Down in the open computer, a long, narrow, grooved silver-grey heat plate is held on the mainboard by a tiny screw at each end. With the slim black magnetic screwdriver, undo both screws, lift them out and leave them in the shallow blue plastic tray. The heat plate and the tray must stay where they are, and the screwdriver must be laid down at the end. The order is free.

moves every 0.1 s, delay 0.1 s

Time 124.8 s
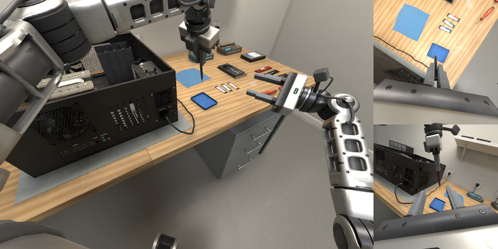C546 R551561355416500555547449572050e584587258 L514555379517589541577514438008e444518319

R474500517 L524484466498494490500
R472500519 L525489472499495494500
R473500518 L524494479499497497500
R477501515 L518499485
R482501512 L511502489
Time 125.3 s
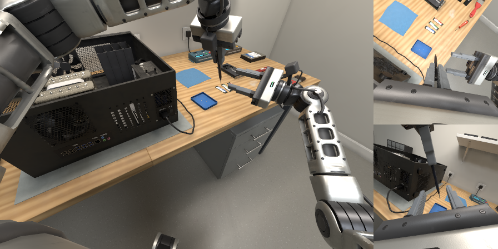C546 R537561364416500555547449572050e577585266 L527548363528586542584500445008e444515319

R488500508 L505502494
R492500505500500500460 L501501498
R496500503500500500460
R499500501500500500460e496500501
R500500500500500500479
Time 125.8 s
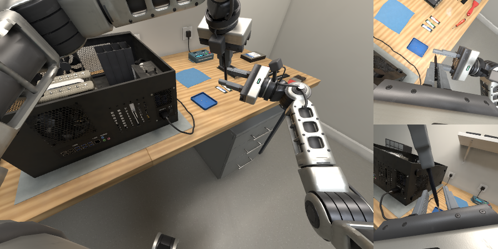C546 R531561368416500555547449572021e574583269 L530548360528586542584500445008e446515319

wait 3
L500500499
hold
hold
L500500500500500501518
hold
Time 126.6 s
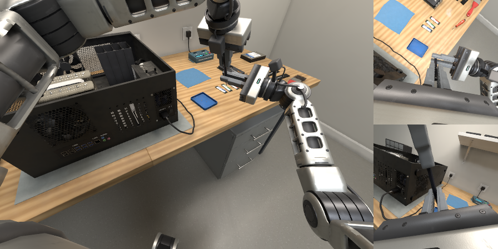C546 R530561368416500555547449572008e573583269 L530548360528586543584500445008e446515319

hold
hold
R500500500507500495500 L498502496
R500500500521500486500 L494507491
R500499499531500479500 L492512488
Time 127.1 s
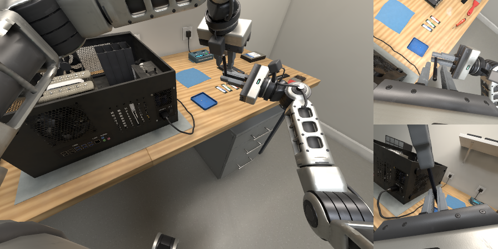C546 R531561368416500555544441567008e573583269 L529549358527586543584501445026e445515319

R500500500534500477500 L492514488
R500501500527500483500 L494511492
R500500500513500492500 L497505497
L500501499499500500474
hold
